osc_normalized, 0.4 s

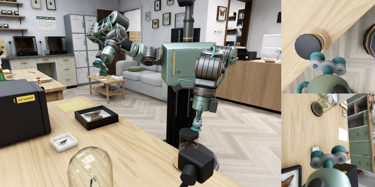R 622 -391 285, 75 -20 -63, 56 -30 77, 40. L 727 -43 114, 9 -13 -99, -96 25 -12, 40. Camera 1288 -159 384, -95 -11 -27, -12 99 -1

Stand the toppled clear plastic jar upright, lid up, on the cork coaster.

[0.000, 0.000, 0.000, 0.000, 0.000, 0.000, -1.00, -0.016, 0.051, 0.135, -0.173, 0.030, 0.002, -1.00]
